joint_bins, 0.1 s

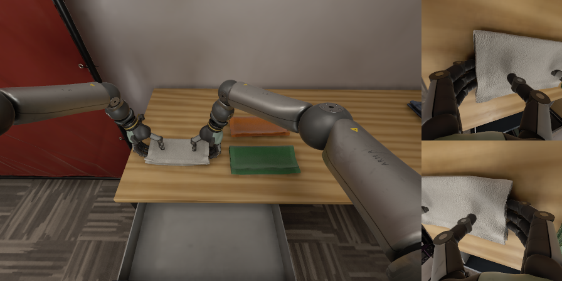R joints 79 6 -94 52 -65 7 -133, 632 33 808, 0 31 -95, 0 -95 -31, 57, tips 0 -38 145, 23 36 146, 0 36 146, -23 36 146. L joints 94 34 -126 67 -46 30 -138, 639 248 809, 0 -32 -95, 0 -95 32, 57, tips 0 38 145, 23 -36 147, 0 -37 146, -23 -36 146. Torso joints 719. Base. Head 0 49. Camera 134 1 1443, 66 0 -75, 0 -100 0

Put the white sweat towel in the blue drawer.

128 128 128 128 128 128 128 97 128 129 128 128 127 128 128 127 128 128 127 128 128 128 128 129 128 128 128 98 128 127 128 128 129 128 128 129 128 128 129 128 128 128 128 128 128 128
